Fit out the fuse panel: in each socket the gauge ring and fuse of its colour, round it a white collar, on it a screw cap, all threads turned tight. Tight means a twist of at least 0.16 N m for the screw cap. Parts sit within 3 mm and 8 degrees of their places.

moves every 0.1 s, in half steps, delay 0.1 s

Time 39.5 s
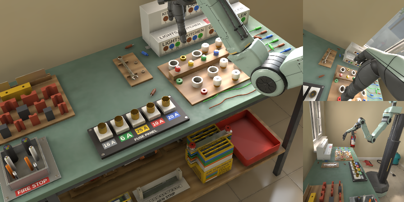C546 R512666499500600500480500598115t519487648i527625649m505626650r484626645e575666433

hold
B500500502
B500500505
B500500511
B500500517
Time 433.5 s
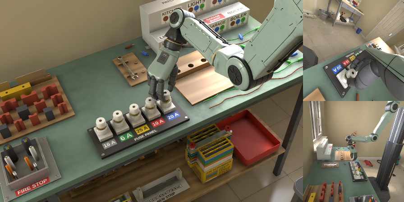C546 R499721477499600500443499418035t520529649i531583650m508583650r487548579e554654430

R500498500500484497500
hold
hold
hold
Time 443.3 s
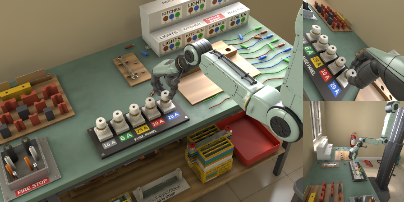C546 R499721476500600500433500574024t519534649i531578650m508578649r486551568e577664390

R500500500500550500500
R500500500500550500500
R500500500500550500500
R500502500500552500500
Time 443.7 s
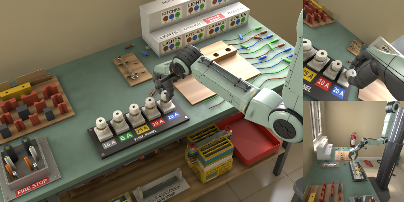C546 R499721476500600500465500594024t519534649i531578650m508578649r486552567e577664391

R500500500500556500500
R500500500501560499500
R500502500501564499500
R500502500499570499500
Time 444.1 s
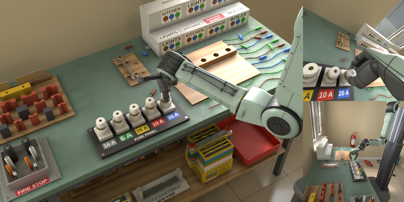C546 R499721476500600501510499599024t519534649i531578650m508578649r486552567e570663396

R500500500499574499500
R500500500499568499500
R500500500500556500500
R500500500500536500500
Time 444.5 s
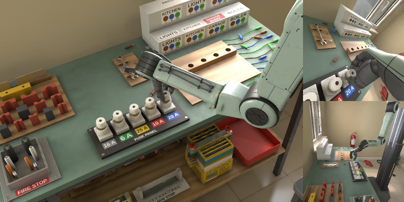C546 R498721476500600500557500582024t519534649i531578650m508578649r486552567e558662403

R500500500499514499500
hold
hold
R500500500500500500500t502514496i499492498m500494498
Rt501504499i500498499m500498499
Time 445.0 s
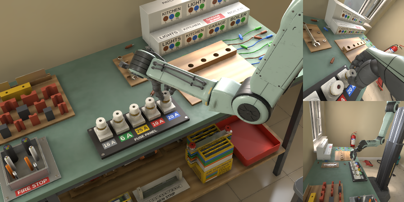C546 R498721476500600500562500578026t519533649i531578650m508578649r486552567e556661404

Rt500499500i500501500m500501500
hold
R500500500500502500500i500501500m500501500
R500500500500498500500t500499500m500501500
R500500500500480500500t500497500i500503500m500503500
R500498500500462500500t500496500i499504500m500504500
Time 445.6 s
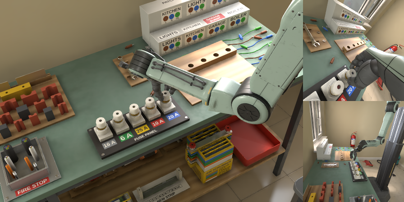C546 R498721476500600500560500580029t519532649i531580650m508580650r486552567e557661403

R503498500500442500500
R503498500500428500500m500501500r500498505
R503498500501426501500t501500500r500499506
R500498500500432503500r500499506
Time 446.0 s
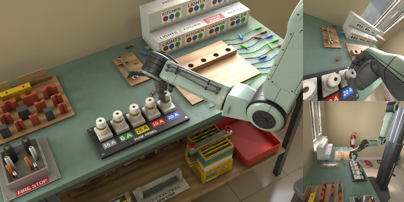C546 R499721476501600499518500598036t519528649i530584650m508584650r487551570e569663396

R500498500500436503500r500499506
R500500500501440501500r500498505
R501500501501444501500r500498504
R501500501500448503500m501500500r500499503
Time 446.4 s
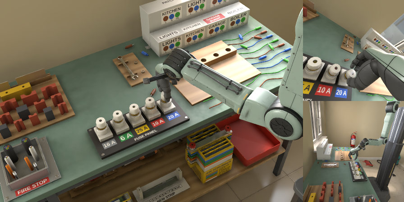C546 R499721476501600500471500596036t519529649i530584650m508583650r487549578e576664391

R500500500500450503500
R500500500500450500500
R501500501500450500500
R501500501500452500500
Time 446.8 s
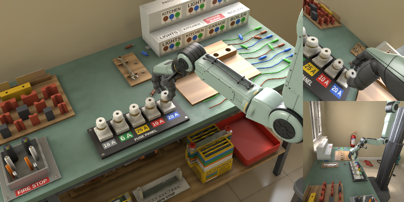C546 R499721476500600500436500577036t519529649i530584650m509583650r487548580e577664390

R500500500500452500500
R500500500500448500500
R501500501500446500500
R501500501499444501500
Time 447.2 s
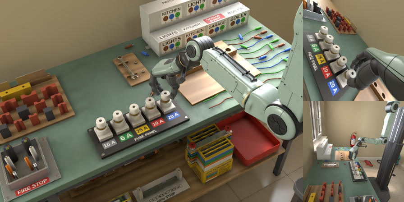C546 R499721476500600500412500547036t519529649i530584650m509583650r487548580e574664395

R500500503499438501500
R500500500499434499500
R500502500499428499500
R500502500499424499500
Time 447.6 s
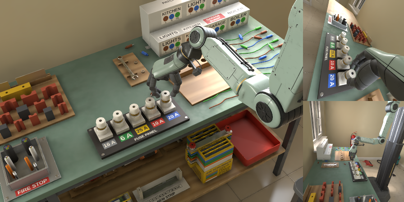C546 R499721476500600500400500501036t519529649i530584650m509583650r487548580e568662407

R501502501499434499500
R501502501499448499500
R500500500499470499500
R500500500499490499500
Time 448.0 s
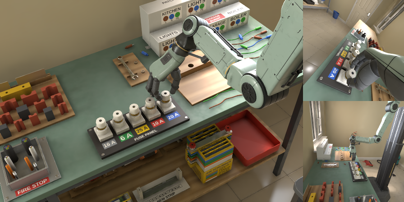C546 R499721477500600500410500457036t519529649i530584650m509583650r487548580e562659418

R501500499500498500500
hold
Rt500501500i500498500m500499500
Rt500505500i500495500m500496500
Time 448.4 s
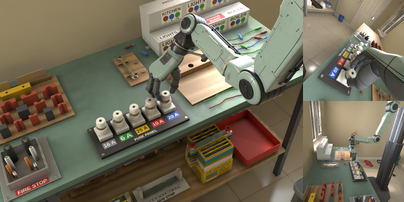C546 R499721477500600500411500455036t519529649i530584650m509583650r487548580e562659418

Rt500505500i501494500m500495500
Rt500505500i500494500m500495500
R500500500500502500500t500501500i500499500m499500500
R500500500500516500500t501510497i499495498m499496498r500500499
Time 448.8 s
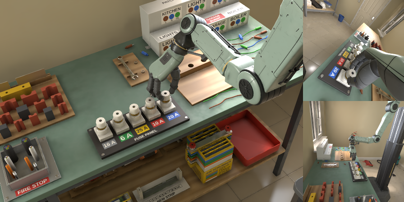C546 R499721477500600500411500455028t520532649i531579651m509579650r487548580e562659418

R500502500500534500500t502521494i499490497m499491497r500500496
R500502500500554500500t503525492i498488496m500489496
R499500499501570499500t503522494i498489497m500491497r500500496
R499500499501574499500t503525492i498487496m500490496r500500497
